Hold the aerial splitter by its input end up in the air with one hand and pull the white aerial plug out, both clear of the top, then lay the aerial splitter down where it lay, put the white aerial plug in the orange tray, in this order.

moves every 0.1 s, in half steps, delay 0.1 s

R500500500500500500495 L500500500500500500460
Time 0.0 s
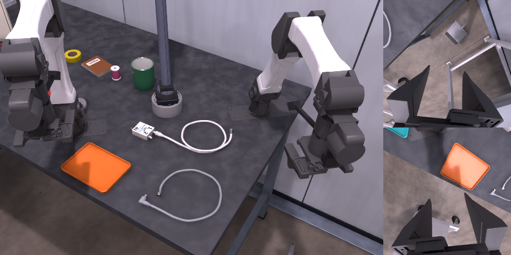C544 R416670416500600501599500516075 L571679403499600502599501516075

R505502504498498501500 L493498504501500502460
R512506509496494500500 L480498509500498504462
R530512519490484499500 L459494524499496510500
R550518533483474499500 L427492541500496519500
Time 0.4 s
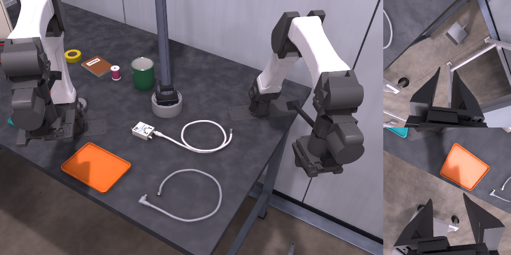C544 R418671418500600499598500520070 L568679404497600502598503517031

R568526548476464495500 L401488556498494524500
R581534562473456493500 L384486564498494529500
R585538573471452490500 L377484568499492531500
R587540581470450488500 L373484568500492532500
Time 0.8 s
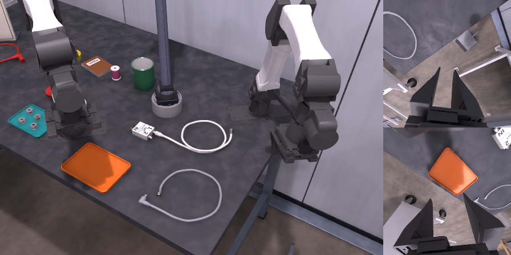C544 R431676427507599485590501543070 L550677414481598501596518520031

R582540588470452485500 L374484570500490532500
R578540593474452483500 L375482572500490532500
R573542601474452480500 L376482573499492533500
R568544604477452477500 L377482575499492533500
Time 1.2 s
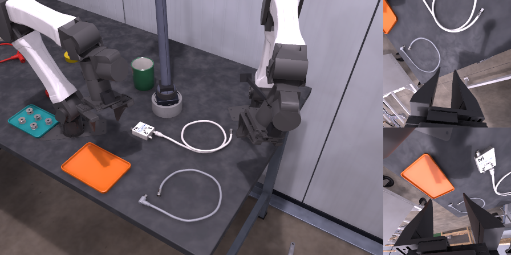C544 R446682442523593473574501567070 L529674426463593499590536525031

R561542603479454476500 L376484573500492532500
R550538596483458475500 L377486571500492532500
R538528580488466479500 L376486569500492532500
R521520559491474485500 L374484570500492532500
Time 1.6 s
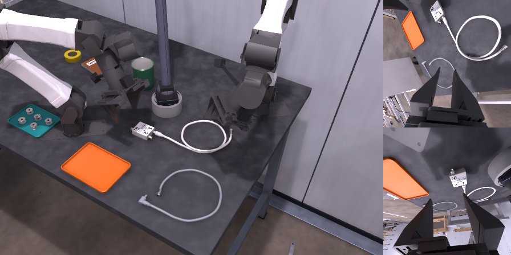C544 R456688458543586472555500584070 L508671438446584497580553528031

R510512536495484491500 L377482568500492532500
R504508519497492495500 L385482565501492530500
R501504506 L410486556500494523500
L434490541500496516500
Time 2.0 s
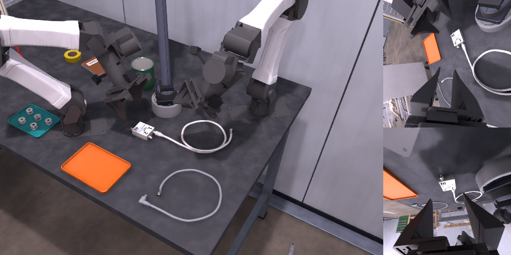C544 R457690463549583473549500587070 L489668449432573495568566532031

L461496525501496509500
L482498513500498504500
L494500506
hold
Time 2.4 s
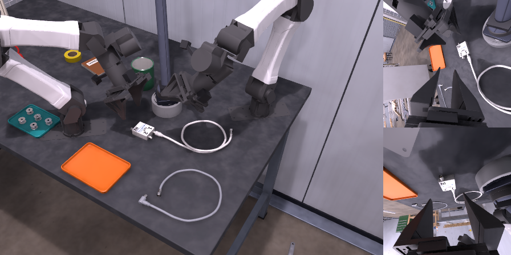C544 R457690463549583473549500587070 L484667452429570494565568533031

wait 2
R504512500
R508526498
R513546495
R518562492
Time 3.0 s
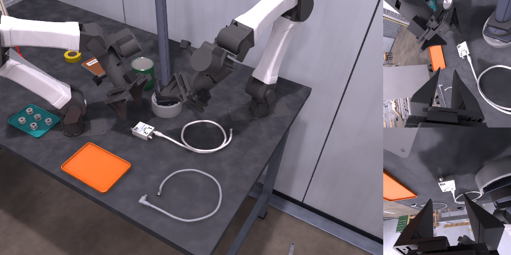C544 R458692462549583473549500587070 L484667452429570494565568533031

R518566492
R514560492
R508548493
R505540492501500502500
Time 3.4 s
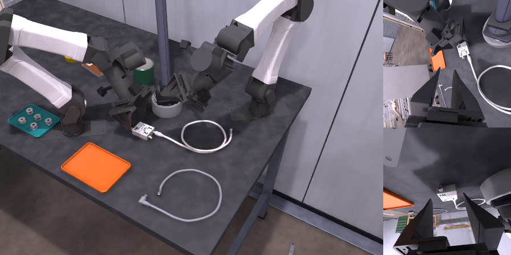C544 R461702461549583473549500587070 L484667452429570494565568533031

R502528496
hold
hold
hold
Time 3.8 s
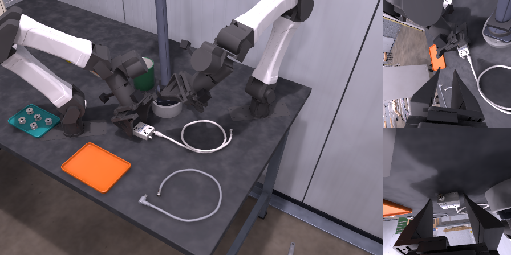C544 R461706461549583473549500587070 L484667452429570494565568533031

R497504499
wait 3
R500502500500498500460
R500502500500498500460
R499502498500500500460
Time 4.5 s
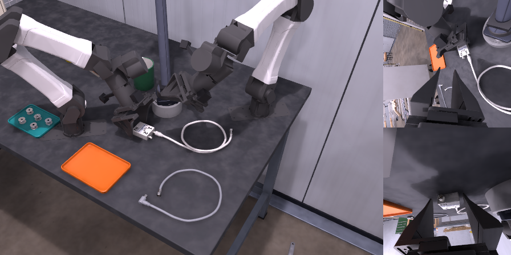C544 R461706461549583473549500587046 L484667452429570494565568533031

R497504499501500502490
R497498499501500502490
R500488500500502500490
R500468500499504498500
R503442498500508496500
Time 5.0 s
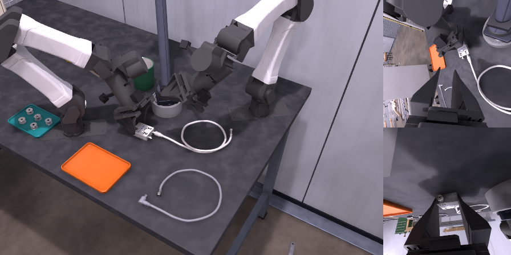C544 R461706460548583473549500587044 L484667452429570494565568533031

R506418499498510492500
R509398499496516486500
R508390498494522482500
R509386495493532476500
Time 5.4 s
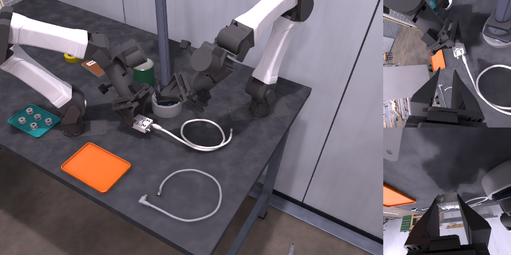C544 R461693460549581469555500584044 L484668452429570494565568533031

R508408493493538472500
R509446492493540472500
R509484492492534475500
R512504493495526480500
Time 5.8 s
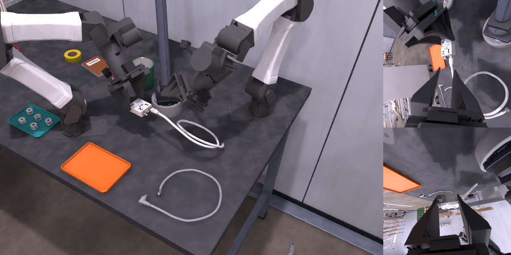C544 R461681459550574455570496571044 L484668452429570494565568533031

R509508495496516486500
R506506494498510492500
hold
hold
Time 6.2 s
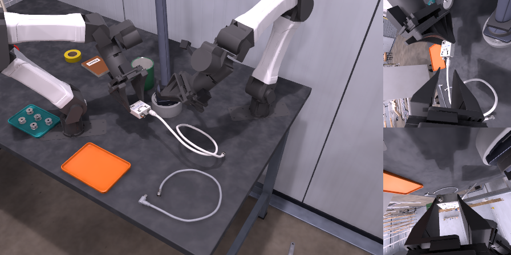C544 R462683459550570449576492565044 L484668452429570494565568533031

hold
hold
L500502500
L496510498501500502500
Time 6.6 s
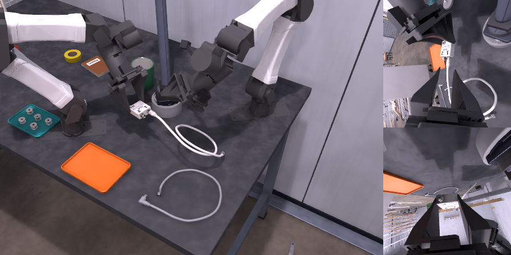C544 R462683459550570450576492565044 L484668452429570494565568533031

L490518494503502505500
L479534492507504508500
L470550488511506510500
L465558484513508511500
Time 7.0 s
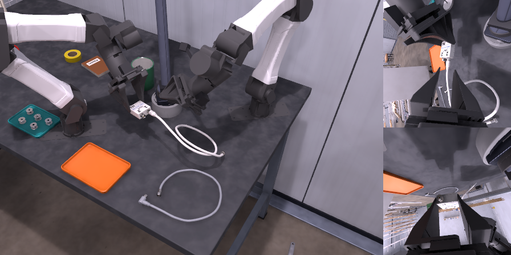C544 R462683459550570450576492565044 L481671451427568497564570533031

L462556487512506509500
L464548491
L469542495505502501500
L473534502
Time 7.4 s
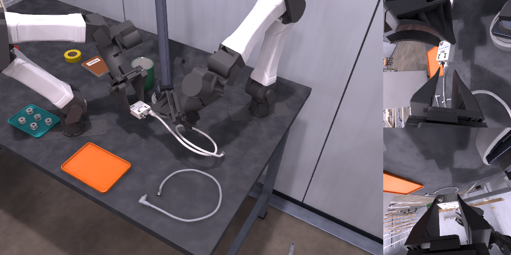C544 R462683459550570450576492565044 L475680449424565503562571535031

L479530503
L486522504
hold
hold
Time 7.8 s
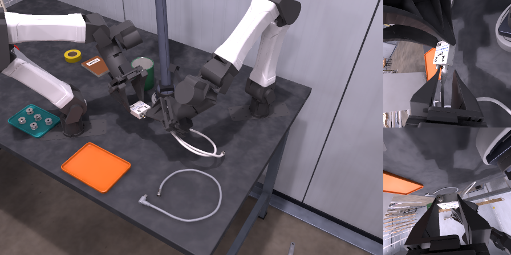C544 R462683459550570449576493565044 L472684449424565504562570535031

hold
hold
L496502498502498499491
L493500492502498499470
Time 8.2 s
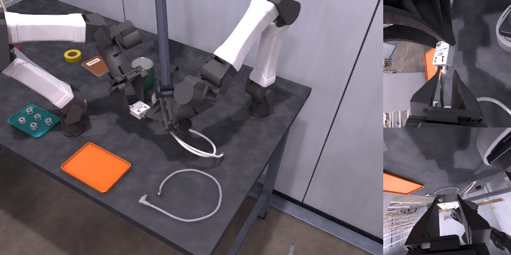C544 R461683459550570449576493565044 L472684449424565504562570535031

hold
hold
R508496498 L499508498500500496500
R504498500500500496500 L499508494498498497500
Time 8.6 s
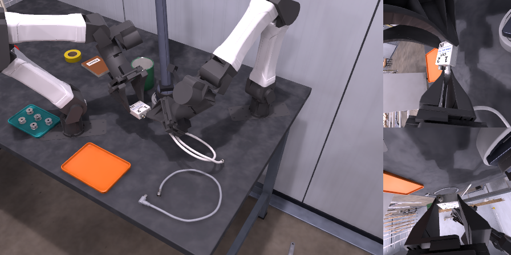C544 R461683459550570450576493565044 L471683449423564505561571536012

R491510512506496506500 L504504475492492495500
R473524525512490516500 L506502452485484495500
R453536539519484528500 L509500429478476494500
R434548550526478540500 L514498406473468493500
R412558564533474552500 L520494381465460493500
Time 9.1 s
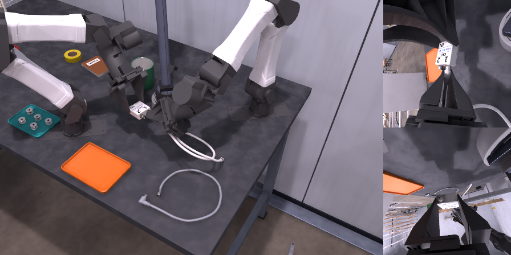C544 R461684459549571450576493565044 L471683448424565503561570536012

R396566575540470560500 L524490363460454491500
R397566577540472560500 L525488362461454493500
hold
hold
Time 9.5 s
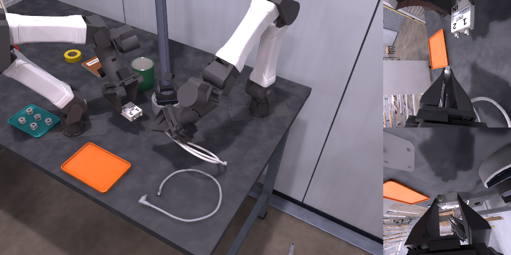C544 R449691467535587466568501573044 L475684432429567480558572538012

hold
hold
R493504504502498503500
hold
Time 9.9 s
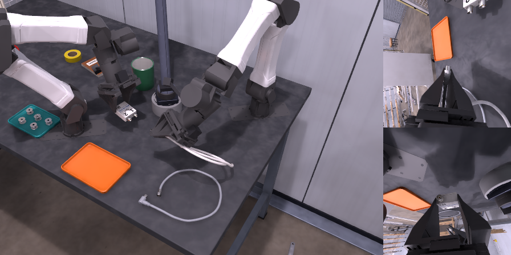C544 R448692469533590470568500574044 L475685431429567478558573537012

hold
hold
hold
hold
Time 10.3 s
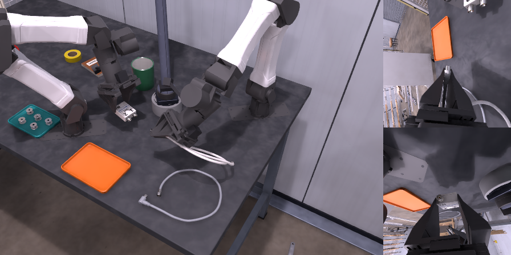C544 R448692469532590470567500574044 L475685431429567478558573537012

hold
hold
hold
hold
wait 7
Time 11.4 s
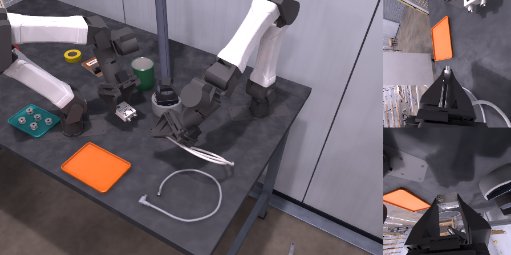C544 R448692469532590470567500574044 L475685431430567478558573537012

hold
hold
hold
hold
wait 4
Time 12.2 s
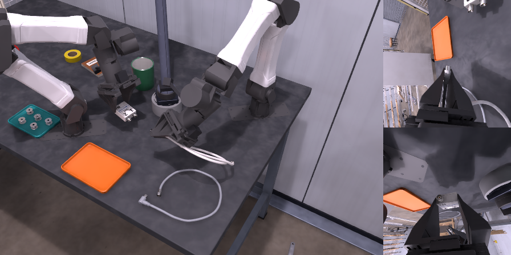C544 R448692469532590470567500574044 L475685431430567478558573537012

hold
hold
hold
hold
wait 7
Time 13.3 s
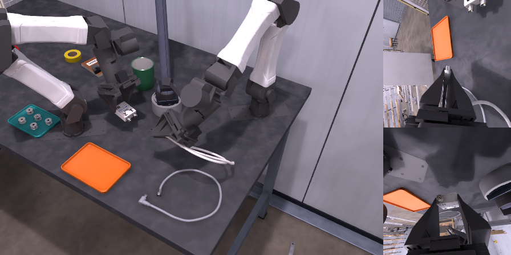C544 R448692469532590470567500574044 L475685431430567478558573537012

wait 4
R504504495500494500500
R514510489496490498500
R539520479493482492500
R560528472490474487500
R567536465488472484500
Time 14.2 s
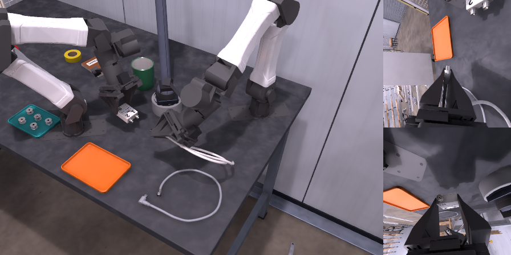C544 R451694467536589471562501578044 L475684431430567478558573537012

R560544467487474487500
R540546474490482492500
R522546482494488497500
R508542490
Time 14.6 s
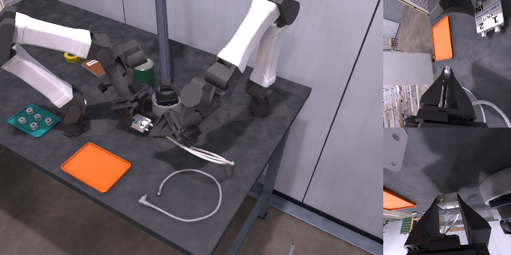C544 R460702462546584471551502586044 L475684431430567478558573537012

R501534495
R501522497
hold
hold
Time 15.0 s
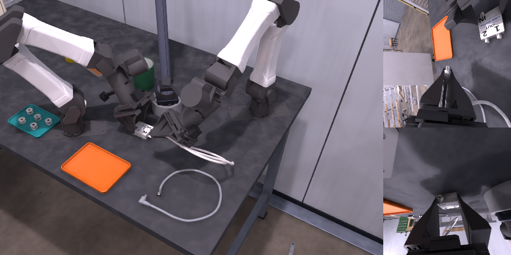C544 R461706462548583471550501587044 L475684431430567478558573537012

hold
hold
hold
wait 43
R492508498499500505520
